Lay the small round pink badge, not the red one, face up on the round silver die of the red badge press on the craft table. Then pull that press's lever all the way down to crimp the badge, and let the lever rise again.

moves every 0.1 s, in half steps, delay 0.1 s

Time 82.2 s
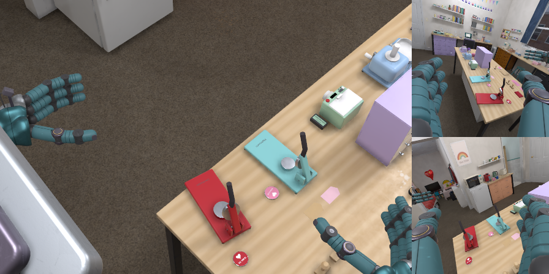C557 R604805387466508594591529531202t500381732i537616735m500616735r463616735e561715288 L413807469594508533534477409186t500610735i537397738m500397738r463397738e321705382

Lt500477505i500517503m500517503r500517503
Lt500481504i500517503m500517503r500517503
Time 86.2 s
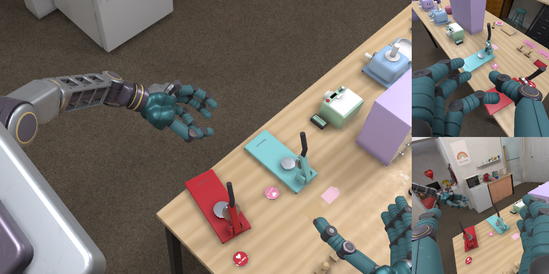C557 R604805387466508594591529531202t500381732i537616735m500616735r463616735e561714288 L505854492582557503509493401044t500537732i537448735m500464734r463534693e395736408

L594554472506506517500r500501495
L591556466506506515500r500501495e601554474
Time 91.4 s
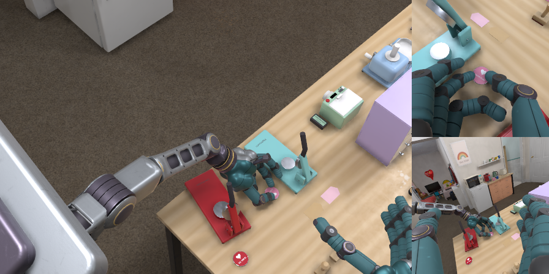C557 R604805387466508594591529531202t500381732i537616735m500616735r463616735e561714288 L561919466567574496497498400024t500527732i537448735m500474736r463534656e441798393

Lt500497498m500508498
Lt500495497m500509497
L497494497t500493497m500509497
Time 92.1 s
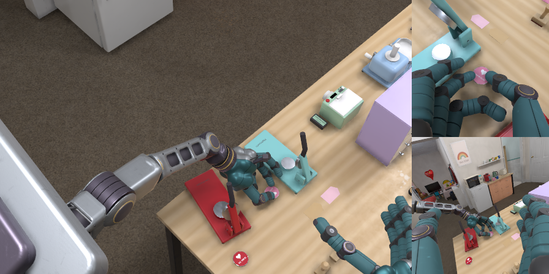C557 R604805387466507594591529531202t500381732i537616735m500616735r463616735e561714288 L561917466567574497497498400024t500527731i537448735m500475736r463534656e441796393

L476456512500502500500
L471458515500504500500
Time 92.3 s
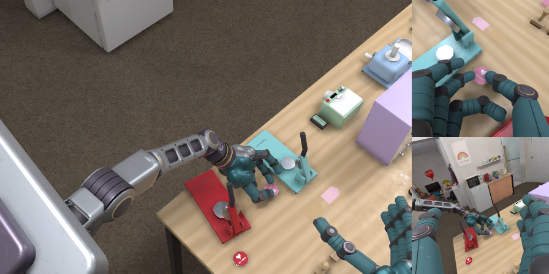C557 R604805387466507594591529531202t500381732i537616735m500616735r463616735e561714288 L560914467567574497497498400024t500527731i537448735m500474736r463534656e441791394

L476472512
L488486503
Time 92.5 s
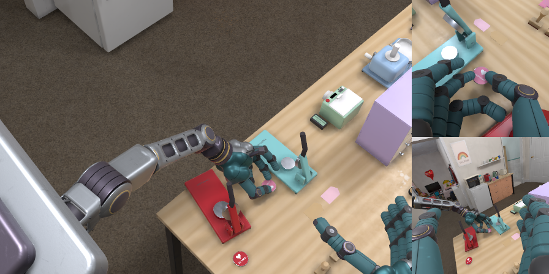C557 R604805387466507594591529531202t500381732i537616735m500616735r463616735e561714288 L557909469567574497496499400024t500527731i537448735m500474736r463534656e440787396

hold
hold
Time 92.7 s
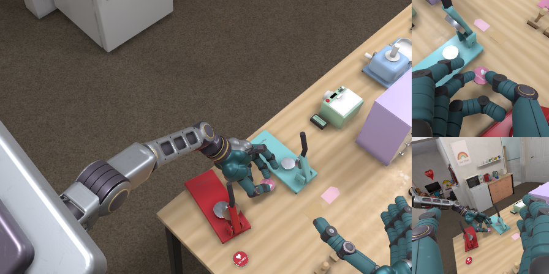C557 R604805387466508594591529531202t500381732i537616735m500616735r463616735e561714288 L556909469567574496496498400024t500527731i537448735m500474736r463534656e439786396

L497494497
hold
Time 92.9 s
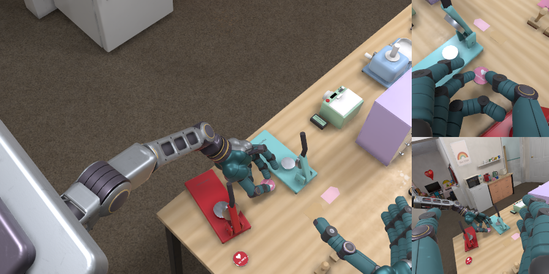C557 R604805387466508594591529531202t500381732i537616735m500616735r463616735e561714288 L556909469567574496496498400024t500527731i537448735m500474736r463534656e439787396

L497494497500500500500
hold
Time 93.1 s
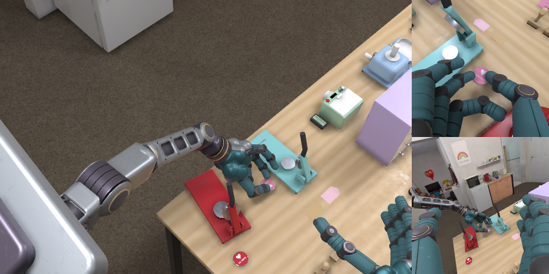C557 R604805387466508594591529531202t500381732i537616735m500616735r463616735e561714288 L556909469567574496496498400024t500527731i537448735m500474736r463534656e439787396

hold
L477482507500504500500
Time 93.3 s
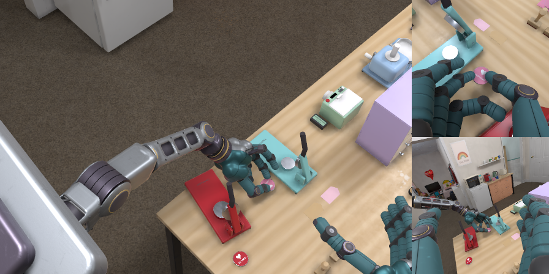C557 R604805387466508594591529531202t500381732i537616735m500616735r463616735e561714288 L556909469567574496496498400024t500527731i537448735m500474736r463534656e439787396

L457470518500508500500
L429458531500512500500e471494523
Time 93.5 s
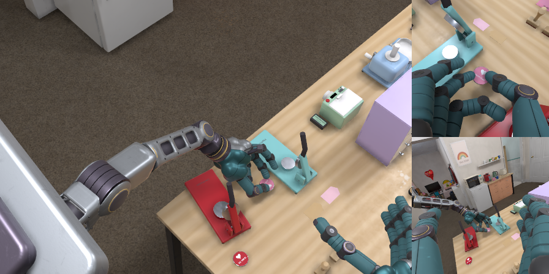C557 R604805387466508594591529531202t500381732i537616735m500616735r463616735e561714288 L554908470567574495494498400024t500527731i537448735m500474736r463534656e439786396

R496494499 L412462527498516500500e463494525
Re506510501 L398464522500520500500e456488531
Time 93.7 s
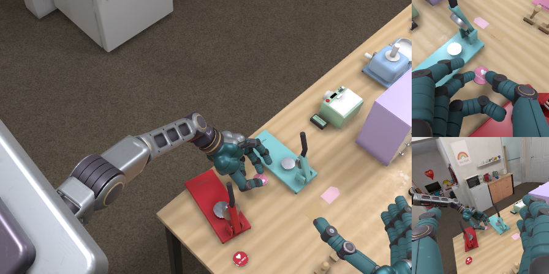C557 R604805387466508594591529531202t500381732i537616735m500616735r463616735e561714288 L547904473566574492490499401024t500527731i537448735m500474736r463534656e436783399

L394470513498522500500e452490530
Re508508500 L391474501498522500500e453482529
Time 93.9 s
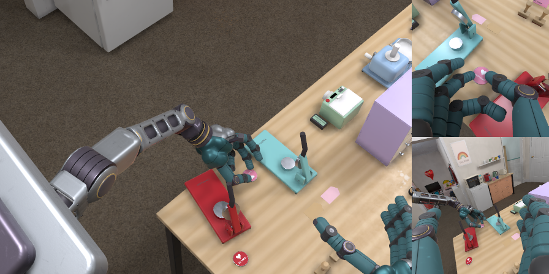C557 R604805387465508594590529531202t500381732i537616735m500616735r463616735e561714288 L537901475566574488483499401024t500527731i537448735m500474736r463534656e431780402

R499496496 L391478489498522500500
L391490472497522503500
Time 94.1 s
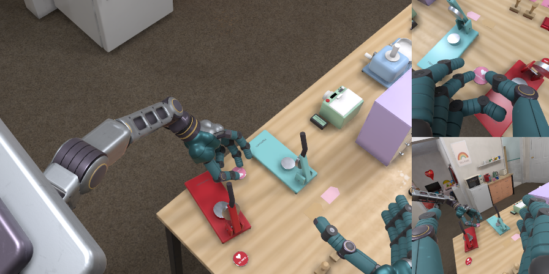C557 R604805387465508594591529531202t500381732i537616735m500616735r463616735e561713288 L527898475566574484477500403024t500527731i537448735m500474736r463534656e426775405

L397486465497522503500
L403488453497522503500
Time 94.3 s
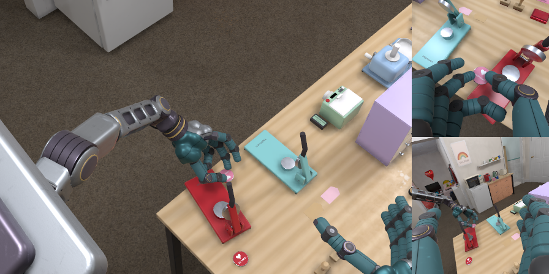C557 R604805387465507594590529531202t500381732i537616735m500616735r463616735e561714288 L517898472564574480470500405024t500527731i537448735m500474736r463534656e421770407

R497498497 L407496444497520503500
L422498440496516501500e480468503
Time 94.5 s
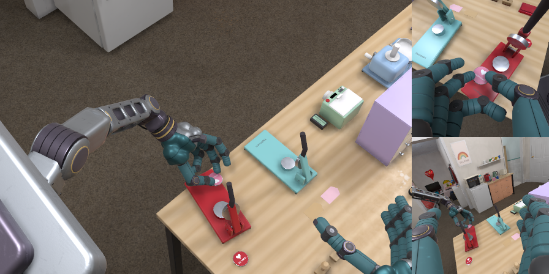C557 R604805387465508594590529531202t500381732i537616735m500616735r463616735e561714288 L509898469563574477466500406024t500527731i537448735m500474736r463534656e416764409

L438500445497514503500
L460504452
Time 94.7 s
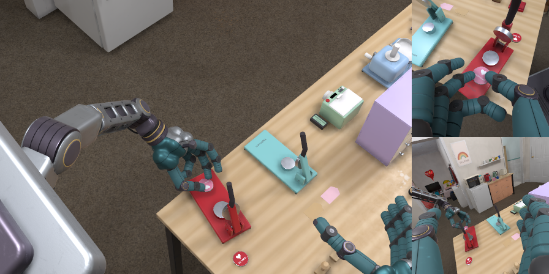C557 R604805387465507594590529531202t500381732i537616735m500616735r463616735e561714288 L500898461562574473460500408024t500527731i537448735m500474736r463534656e413758409

L477506462
L488506476
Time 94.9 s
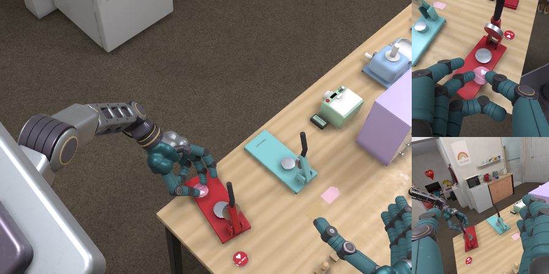C557 R604805387465507594590529531202t500381732i537616735m500616735r463616735e561715288 L497898458561574472458500409024t500527731i537448735m500474736r463534656e412755409

hold
hold
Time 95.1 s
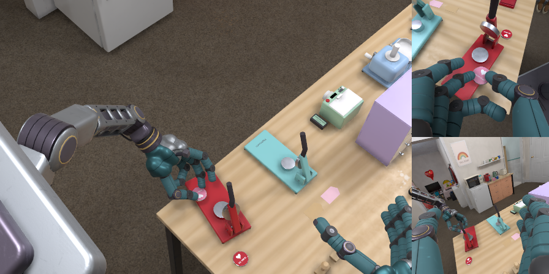C557 R604805387466507594591529531202t500381732i537616735m500616735r463616735e561714288 L496899455560574471458499409024t500527731i537448735m500474736r463534656e411754409

hold
hold
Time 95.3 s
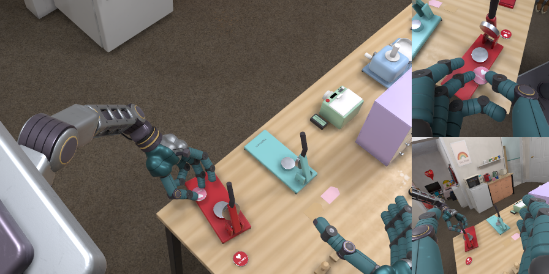C557 R604805387466508594591529531202t500381732i537616735m500616735r463616735e561714288 L496899455560575470457498410024t500527731i537448735m500474736r463534656e411754409

L500496498
L501498498
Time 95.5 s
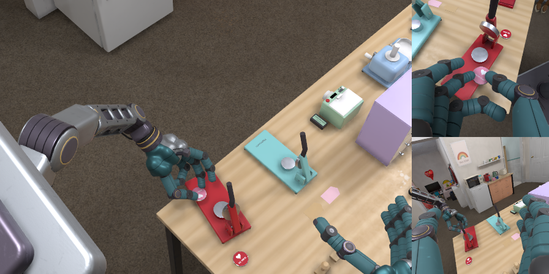C557 R604805387466508594591529531202t500381732i537616735m500616735r463616735e561714288 L496899455559575470457498410024t500527731i537448735m500474736r463534656e412754409

hold
hold
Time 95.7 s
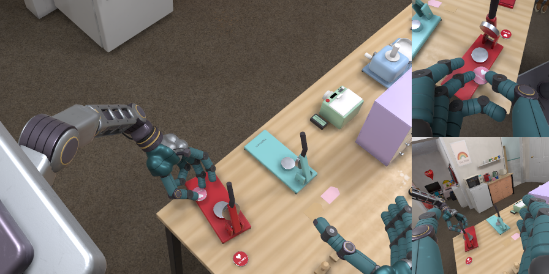C557 R604805387466508594591529531202t500381732i537616735m500616735r463616735e561714288 L496899455559575470457498410024t500527731i537448735m500474736r463534656e412755409

hold
L512496491
L529498485
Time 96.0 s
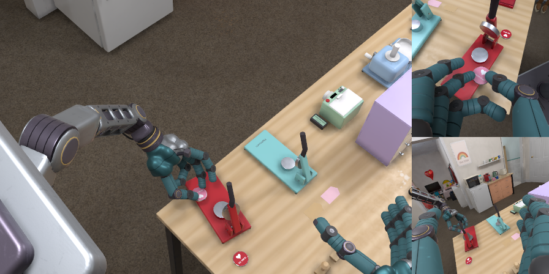C557 R604805387466508594591529531202t500381732i537616735m500616735r463616735e561714288 L496900455559575470457498410024t500527731i537448735m500474736r463534656e412755409

L549500474500500498500
L557506472
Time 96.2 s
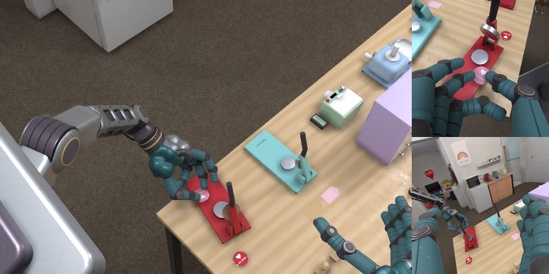C557 R604805387466508594591529531202t500381732i537616735m500616735r463616735e561714288 L499900454560574470457498410024t500527731i537448735m500474736r463534656e413755408

L561510469
L560514474
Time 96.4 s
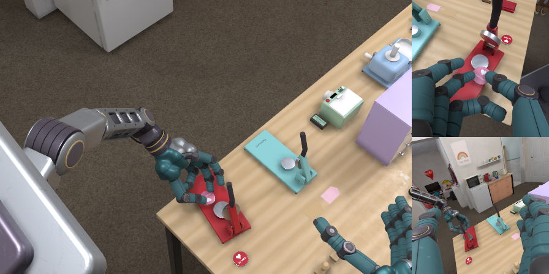C557 R604805387466508594591529531202t500381732i537616735m500616735r463616735e561714288 L503900452560574469457497410024t500527731i537448735m500474736r463534656e416757407

L550520476e536528485
L537524481e532532488
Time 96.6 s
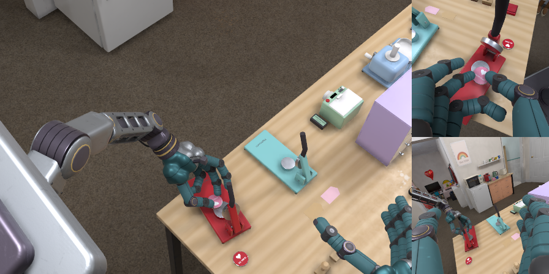C557 R604805387466508594591529531202t500381732i537616735m500616735r463616735e561714288 L511902449560574469457497410024t500527731i537448735m500474736r463534656e419759406

L520524489
L509522494
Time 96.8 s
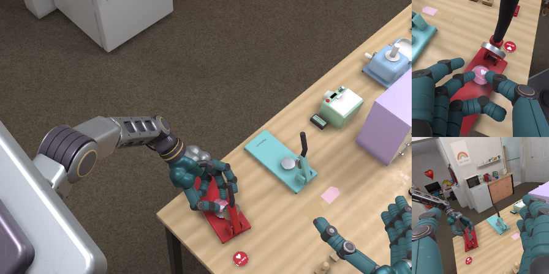C557 R604805387466508594591529531202t500381732i537616735m500616735r463616735e561714288 L515905447559574469457497410024t500527731i537448735m500474736r463534656e423761405

L501514496
L499508496
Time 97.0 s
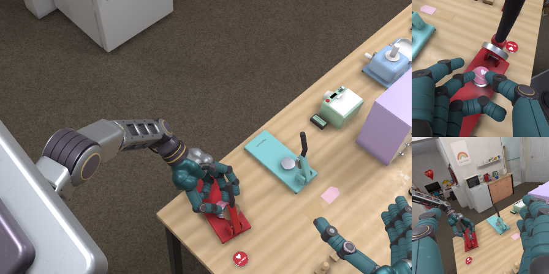C557 R604805387466508594591529531202t500381732i537616735m500616735r463616735e561714288 L517908446560574469457497410024t500527731i537448735m500474736r463534656e424764405

hold
L498498499502498500500
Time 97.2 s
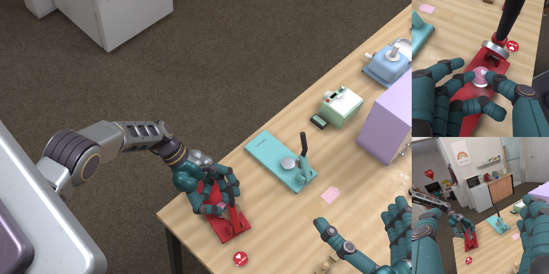C557 R604805387466508594591529531202t500381732i537616735m500616735r463616735e561714288 L517909446560574469457497410024t500527731i537448735m500474736r463534656e424765405

hold
hold
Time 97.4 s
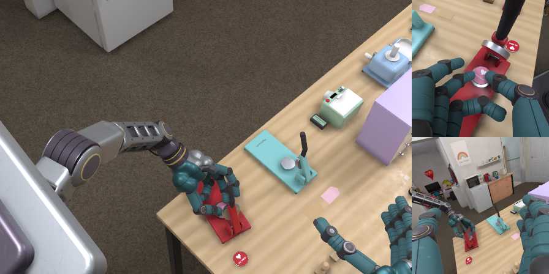C557 R604805387466508594591529531202t500381732i537616735m500616735r463616735e561714288 L517909446560574470457498410024t500527731i537448735m500474736r463534656e423765405

hold
hold
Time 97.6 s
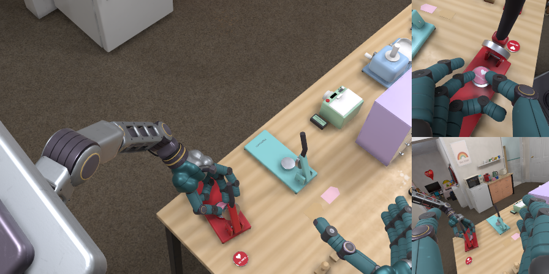C557 R604805387466508594591529531202t500381732i537616735m500616735r463616735e561714288 L517909446560574470458498409024t500527731i537448735m500474736r463534656e423764405

Lt500507499m500496499
Lt500505498
Lt500505498
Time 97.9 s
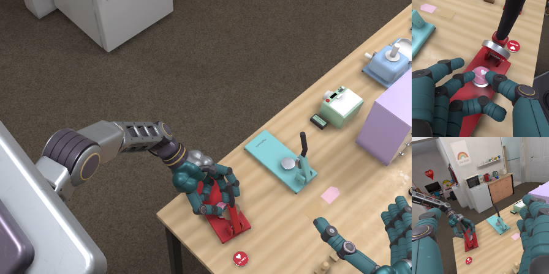C557 R604805387466508594591529531202t500381732i537616735m500616735r463616735e561714288 L517909446560574470458498409026t500528730i537448735m500474735r463534656e423764405

Lt500509500m500495499
Lt500511502m500496499
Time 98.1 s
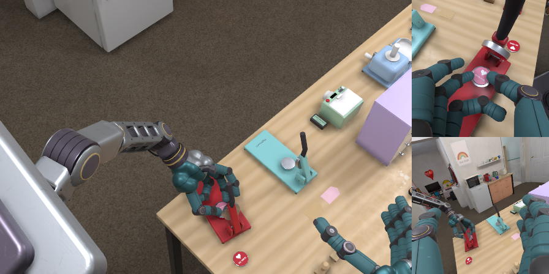C557 R604805387466508594591529531202t500381732i537616735m500616735r463616735e561714288 L517909446560574470458498409032t500531729i537448735m500471735r463534656e423764405

Lt500509502m500496499
Lt500505502m500494500
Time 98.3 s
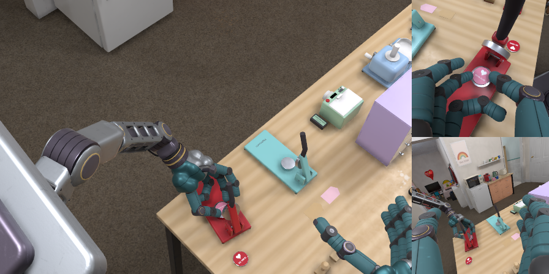C557 R604805387466508594591529531202t500381732i537616735m500616735r463616735e561714288 L517909446560574470458498409042t500538730i537448735m500468734r463534656e423764405

Lt500502501m500494500
Lm500494500
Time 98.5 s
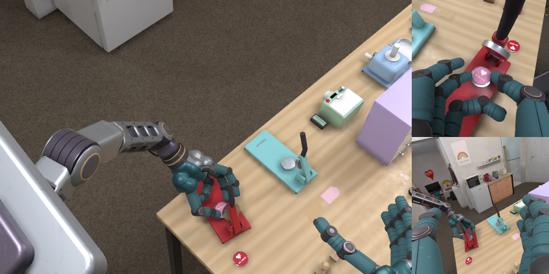C557 R604805387466508594591529531202t500381732i537616735m500616735r463616735e561714288 L517909446560574470458498409047t500541731i537448735m500465734r463534656e423764405

Lm500494500
Lm500493500
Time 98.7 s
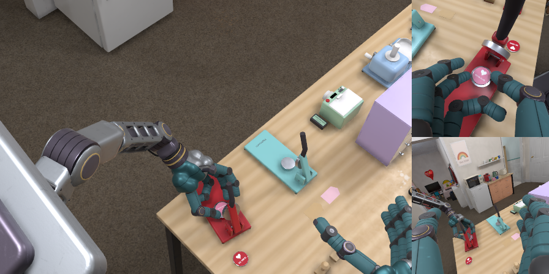C557 R604805387466508594591529531202t500381732i537616735m500616735r463616735e561714288 L517909446560574470458498409051t500541732i537448735m500462734r463534656e423764405

Lm500493500
hold
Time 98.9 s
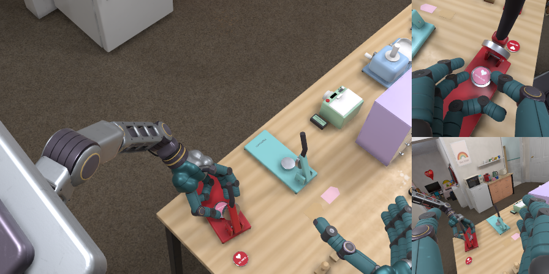C557 R604805387466508594591529531202t500381732i537616735m500616735r463616735e561714288 L517909446560574470458498409056t500541732i537448735m500458734r463534656e423764405

L496488499
L492474500
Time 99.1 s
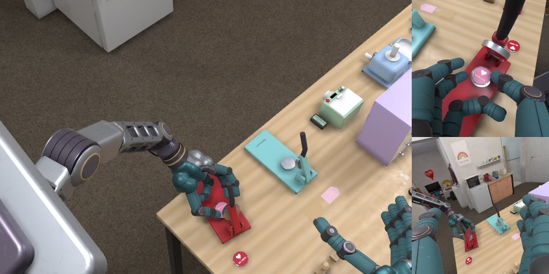C557 R604805387466508594591529531202t500381732i537616735m500616735r463616735e561714288 L517909446560574470458498409059t500541732i537448735m500454734r463534656e423764405

L486456501
L481442498
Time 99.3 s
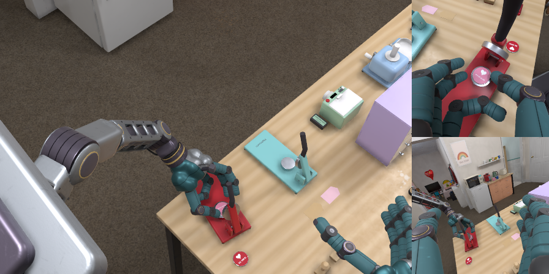C557 R604805387466508594591529531202t500381732i537616735m500616735r463616735e561714288 L516907446560574471458498409059t500541732i537448735m500454734r463534656e423763405

L476426495
L475412489500502500500
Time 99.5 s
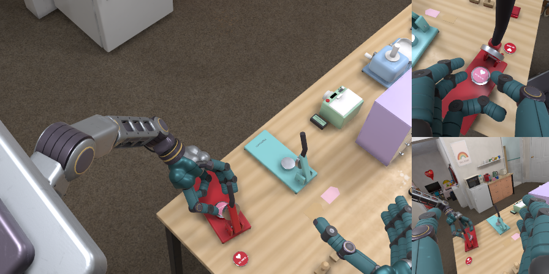C557 R604805387465507594590529531202t500381732i537616735m500616735r463616735e561714288 L514901446561574471458499409059t500541732i537448735m500454734r463534656e421757405

L476402487e495424477
L484398483500502502500e499422469
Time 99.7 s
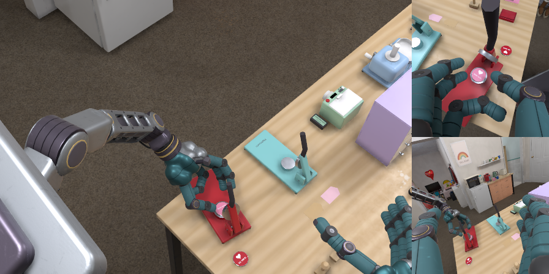C557 R604805387465507594590529531202t500381732i537616735m500616735r463616735e561714288 L512892445561574472459500409059t500541732i537448735m500454734r463534656e419749404

L497400478e504428466
L511400475500504502500e506436466
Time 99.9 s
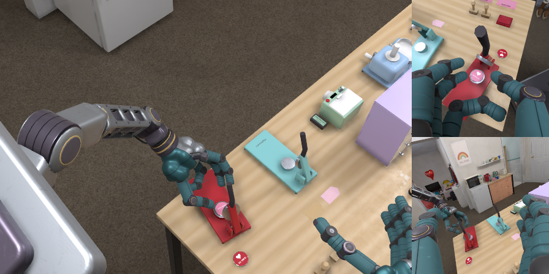C557 R604805387465507594590529531202t500381732i537616735m500616735r463616735e561714288 L510883444561575473459500409059t500541732i537448735m500454734r463534656e417740401

L524408472e516448463
L538422469e520462464
